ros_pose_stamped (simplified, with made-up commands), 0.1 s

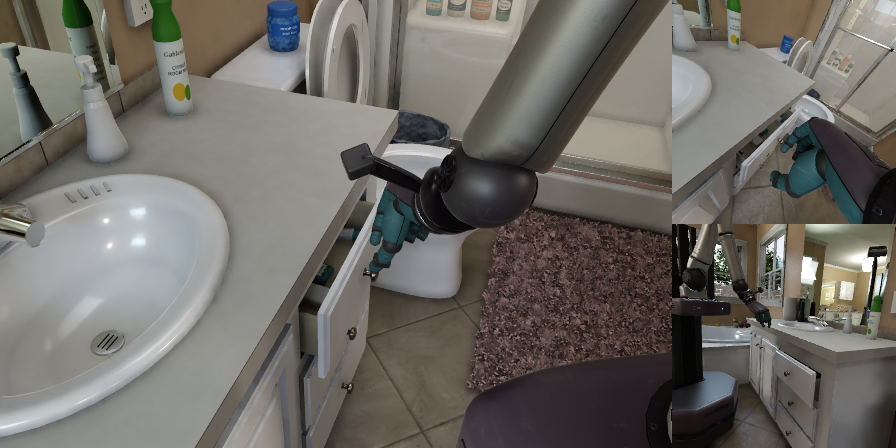R 412 183 248, 11 31 -95, 98 -17 5, 18, tips 15 24 124, 15 70 125, 6 43 74, -10 40 66, -21 39 60. Camera -94 297 693, 78 -10 -62, -12 -99 1
pose: {position: {x: 0.4121, y: 0.1828, z: 0.2475}, orientation: {x: -0.753, y: -0.637, z: -0.142, w: 0.084}}
gripper: {position: 0.0178}
thumb: {thumb_x: 0.0149, thumb_y: 0.0238, thumb_z: 0.1243}
index: {index_x: 0.0154, index_y: 0.0696, index_z: 0.1252}
middle: {middle_x: 0.0063, middle_y: 0.0435, middle_z: 0.0739}
ring: {ring_x: -0.0097, ring_y: 0.0401, ring_z: 0.0660}
little: {little_x: -0.0215, little_y: 0.0391, little_z: 0.0598}

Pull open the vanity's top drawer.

pose: {position: {x: 0.4545, y: 0.1250, z: 0.2304}, orientation: {x: -0.760, y: -0.613, z: -0.185, w: 0.112}}
gripper: {position: 0.0210}
thumb: {thumb_x: 0.0148, thumb_y: 0.0213, thumb_z: 0.1247}
index: {index_x: 0.0152, index_y: 0.0716, index_z: 0.1255}
middle: {middle_x: 0.0062, middle_y: 0.0435, middle_z: 0.0742}
ring: {ring_x: -0.0097, ring_y: 0.0401, ring_z: 0.0663}
little: {little_x: -0.0214, little_y: 0.0391, little_z: 0.0602}
